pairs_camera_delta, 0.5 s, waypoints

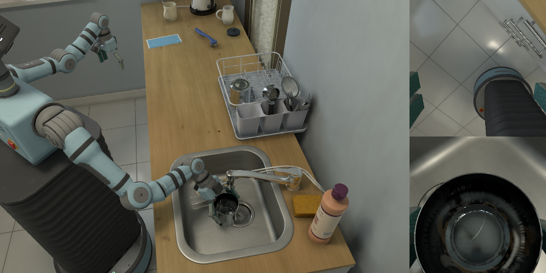R 88 282 1247, 55 76 35, -53 64 -56, 115. L -448 -351 1581, 4 67 74, 81 41 -42, 120. Camera 1189, -5 -67 -74

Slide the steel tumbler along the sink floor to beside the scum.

R: position x=+0 y=+0 z=+0 grip=-33 | L: position x=+0 y=+0 z=+0
